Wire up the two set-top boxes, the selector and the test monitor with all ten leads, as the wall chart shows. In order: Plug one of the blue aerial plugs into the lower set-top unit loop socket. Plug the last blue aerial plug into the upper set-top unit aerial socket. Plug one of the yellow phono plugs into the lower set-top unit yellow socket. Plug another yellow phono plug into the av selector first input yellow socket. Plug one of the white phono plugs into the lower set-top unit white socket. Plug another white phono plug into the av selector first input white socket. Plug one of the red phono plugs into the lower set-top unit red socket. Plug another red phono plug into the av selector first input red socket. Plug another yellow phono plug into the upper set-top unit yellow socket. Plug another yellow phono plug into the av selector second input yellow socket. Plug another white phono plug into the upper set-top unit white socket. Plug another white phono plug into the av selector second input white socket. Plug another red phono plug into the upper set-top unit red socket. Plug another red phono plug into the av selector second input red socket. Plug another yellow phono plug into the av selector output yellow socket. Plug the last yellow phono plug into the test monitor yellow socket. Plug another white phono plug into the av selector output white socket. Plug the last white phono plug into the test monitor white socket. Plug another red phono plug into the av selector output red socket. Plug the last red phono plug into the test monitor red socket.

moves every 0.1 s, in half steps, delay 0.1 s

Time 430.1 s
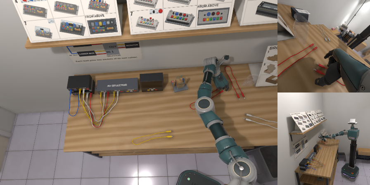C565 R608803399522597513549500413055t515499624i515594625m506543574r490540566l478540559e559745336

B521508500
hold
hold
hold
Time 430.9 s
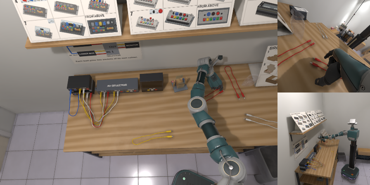C565 R604803399522597513549500413055t515499624i515594625m506543574r490540566l478540559e554745336

hold
R504498496
R512506505505500503500
R523514514510500505500
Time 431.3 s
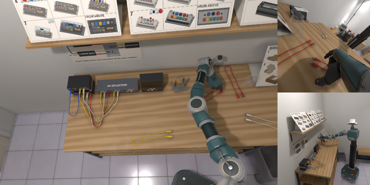C565 R604804400521597514549502413055t515499624i515594625m506543574r490540566l478540559e555745337

R536522522512498508500
R542526526516498509500
R536530522515500508500
R523530514510500505500
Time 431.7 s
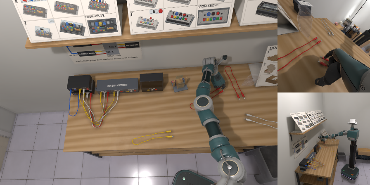C565 R612809406516596524549513414055t515499624i515594625m506543574r490540566l478540559e565745339

R511526503505500503500
R506518497
hold
hold
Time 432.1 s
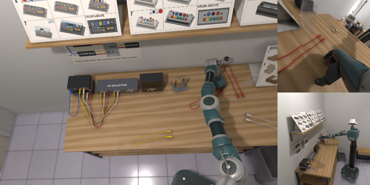C565 R613814408515595526549516414055t515499624i515594625m506543574r490540566l478540559e571746339

R501496489
R502498485
R508498479
R509500474
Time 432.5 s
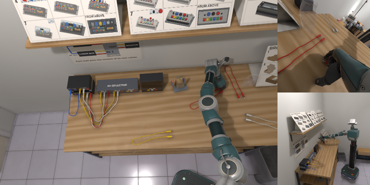C565 R614814406515595526548516414055t515499624i515594625m506543574r490540566l478540559e567748338

R503498470
R495498470
R489498472500500500500e467504490
R487498474e469502490
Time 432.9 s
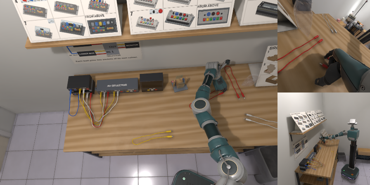C565 R613814401515595526549516414055t515499624i515594625m506543574r490540566l478540559e557750336

R490496474e475502493
R493494477500500500500
R498488486
R497480494
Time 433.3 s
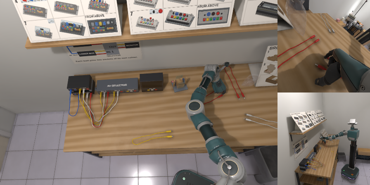C565 R612813397515595526549516414055t515499624i515594625m506543574r490540566l478540559e551750334

R492470500495500497500
R480464502489500494500
R471470504486500491500
R466482504486500491500
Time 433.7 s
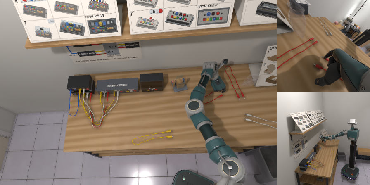C565 R608807398519596520549508413055t515499624i515594625m506543574r490540566l478540559e551748335

R471490504488500492500
R482492500490500495500
R490494498
hold
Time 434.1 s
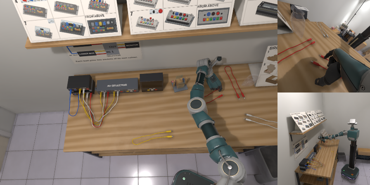C565 R603806399522597513549500413055t515499624i515594625m506543574r490540566l478540559e554747336

R500498494500500500500
hold
Rt500503500i501496499
R503502495t500506498i500490491
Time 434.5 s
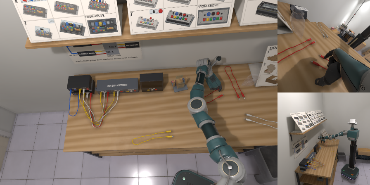C565 R603806399523597513549500413053t515500624i515593625m506543574r490540566l478540559e555747336

R505504493t500510492i501486483
R505504493t501513483i501489485
R505504493t501510485i502490492
R506506495t500510490i501490498
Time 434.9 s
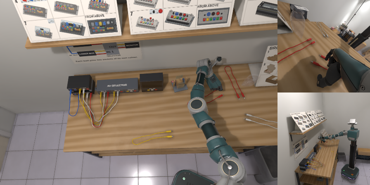C565 R604807399523597513549500413030t517515610i516576608m506543574r490540566l478540559e555747336

R507504493t500510497i501490500
R506504492t501510499i501495500
R505504493t500503499i500498499
R505504493t500505497i501492496m500500498r500500498l501500499
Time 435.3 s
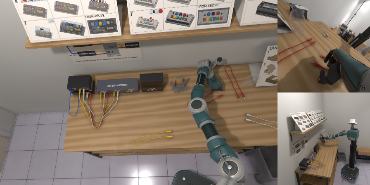C565 R605808398523597513549500413015t517525607i517567608m506543574r490540566l478540559e556748336

R507508493t500498500i500499500m500500501r500500501l500499500
R518524490500498500500t501502501m500500501r500500501
R526538487t501503500i500498500m500500501r500500501
R525540489t501511496i502489495m500500497r500500497l501501498
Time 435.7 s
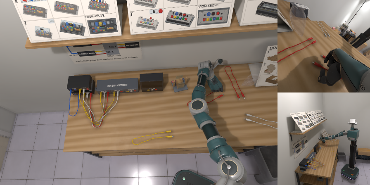C565 R608813397523597513550500413012t517527606i518565607m506543574r490540566l478539559e558751335

R516534491t500501500i500499500m499500500r500501500l501500500
R507526493i499505502m500500501r500500501
R503516495
Rl500500501
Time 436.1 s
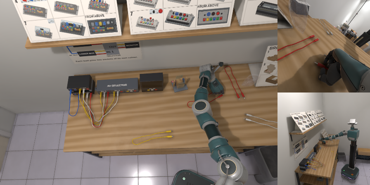C565 R611820397523597513550500413010t517529606i518564607m506543574r490540566l479539559e562754335

hold
R502498493
hold
hold
R502500496
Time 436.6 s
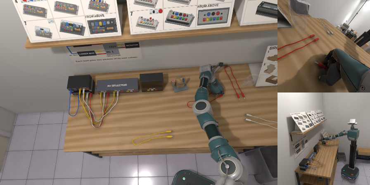C565 R611820397523597513550500413011t517528606i517565607m507543574r490540566l479539560e562754335

R503504495500498500500
R503506495
R502508493
R500496494
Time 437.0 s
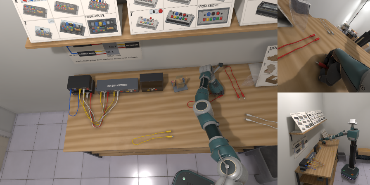C565 R611821397523597513551500414011t518528606i517565607m507543574r490540566l479539560e563754335

R500496494
hold
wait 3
Rt500503500i500498500
R502500493t500505500i500495500
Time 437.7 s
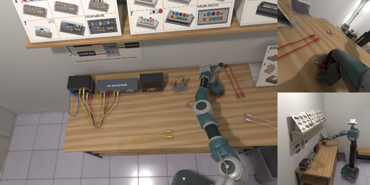C565 R611821397522597513551500414011t517529606i518565607m507543574r490540566l479539560e563754335

hold
Ri501495500
Ri501495500
Rt500502500i501495500
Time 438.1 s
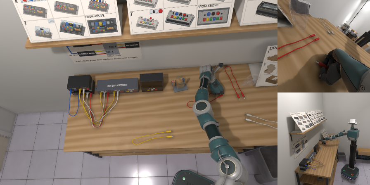C565 R611821397522597513551500414003t518533606i519559608m507543574r490540566l479539560e563754335

Rt500502500i500495500
Rt500502499i500497498r500500499
R500498494t501510495i502490494m500500497r500500497l500500498
R499488496t502517490i503485489l501500497
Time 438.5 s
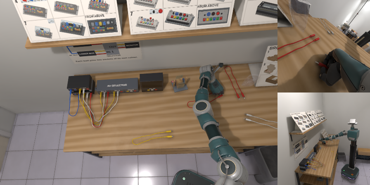C565 R611821397522597513551500414000t518534605i519556607m507543573r490540565l479539559e563754335

R500474494t502514493i503488492m500500497r500500497
R501454486t501510496i501490495m500500497r500500497l501501497
R500442476t501505498i501495498m500500497r500500497
R500438455503500497500m500500497r500500497l500500498
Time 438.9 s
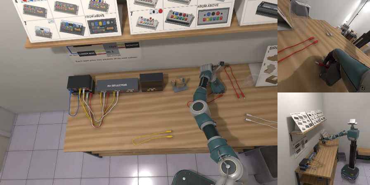C565 R611813395522597513551500414000t518535606i519556607m507543569r490540561l479540555e555753334

R501444432503500495500t501507497i502493497m500500497r500500497l500500498e417510467
R500446414503500495500t501509496i502491495m500500497l500500498e413512457
R502444404503500495500t501510495i502490494m500500497r500501497l500501498e420512453
R501442397505502493500t501511495i501489494m500500497l500501498e428514449
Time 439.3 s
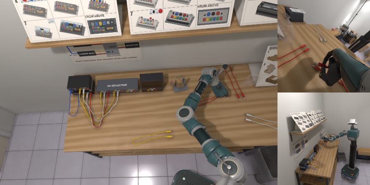C565 R611801378525595516551501414000t518535606i522555608m507543565r490540558l479540553e536756324

R502442394503502492500t502512494i500489493m500501498e433512447
R502442391503500492500r499501499l500501499
R502442391502500493500m500501499
R503446401502500493500r500502499l500501499
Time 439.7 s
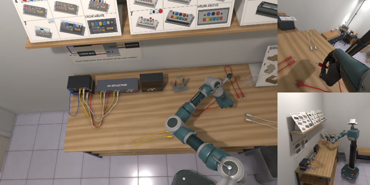C565 R611788355530593519551501414000t518535606i519555608m507544563r490541557l478541551e522758312

R503456417502502493500
R503468438
R502478458500500497500
R501488477t502511495i502491495r499501500
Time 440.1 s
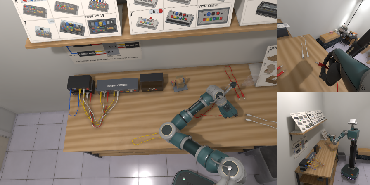C565 R611781342533592520551500414000t518535606i519555608m507545563r490543556l478542551e516759306

Rt501507497i501494497
R502498496t501505498i500496498
hold
Ri501495497
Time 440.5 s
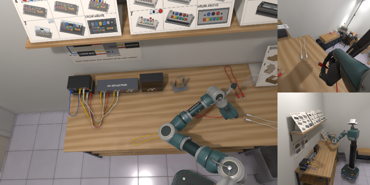C565 R611781341534592520551500414001t518535606i518556608m507545563r490543556l478542551e516759306

R500498497
R500490497e500486503
R501476499e500470503
R501460499e501458504
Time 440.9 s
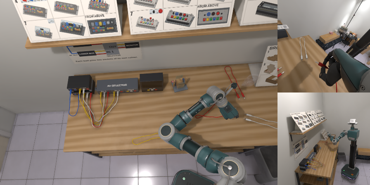C565 R611778341534592520551500414001t518535606i519556608m507545563r490543556l478542551e516756306

R502450496e503454506
R502446496e503454506
R500450497e501456504
R500458497e503460503
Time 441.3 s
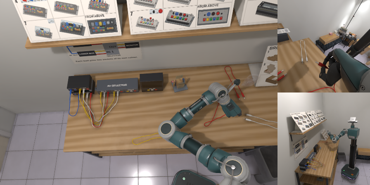C565 R611767341534592520551500414001t518535606i519556608m507545563r490543556l478542551e515746306

R500460497e503462503
R500462497e503462503
R502464496e503462503
R502464496e504464502
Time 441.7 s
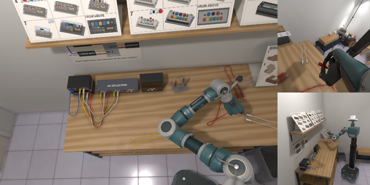C565 R611759341534592520551500414001t518535606i519556608m507545563r490543556l478542551e515738306

R500462497e503462500
R500468497e501464499
Re503478500
R503496497
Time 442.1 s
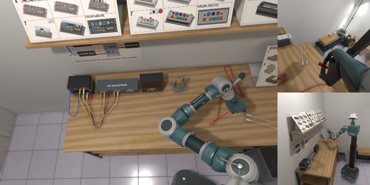C565 R611754341534592520551500414001t518535606i519556608m507545563r490543556l478542551e515731306

hold
hold
hold
hold
